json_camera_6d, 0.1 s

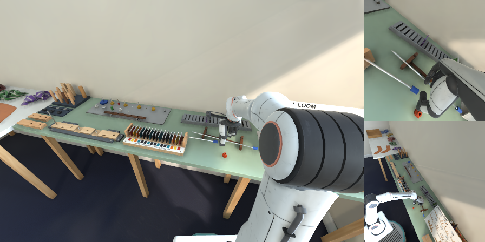R 222 121 822, -6 91 41, 24 -39 89, 12, tips 24 43 155, 25 91 157, 9 62 105, -14 57 93, -30 55 85. Camera 643, 0 -78 -62
{"arm": {"position": [0.222, 0.121, 0.822], "rotation": [-0.970, -0.152, 0.190, 0.236, -0.388, 0.891], "gripper": 0.012, "thumb": [0.024, 0.043, 0.155], "index": [0.025, 0.091, 0.157], "middle": [0.009, 0.062, 0.105], "ring": [-0.014, 0.057, 0.093], "little": [-0.030, 0.055, 0.085]}}

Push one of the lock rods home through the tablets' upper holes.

{"arm": {"position": [0.207, 0.118, 0.824], "rotation": [-0.970, -0.152, 0.190, 0.236, -0.388, 0.891], "gripper": 0.012, "thumb": [0.024, 0.043, 0.155], "index": [0.025, 0.091, 0.156], "middle": [0.009, 0.061, 0.106], "ring": [-0.014, 0.057, 0.093], "little": [-0.030, 0.056, 0.084]}}
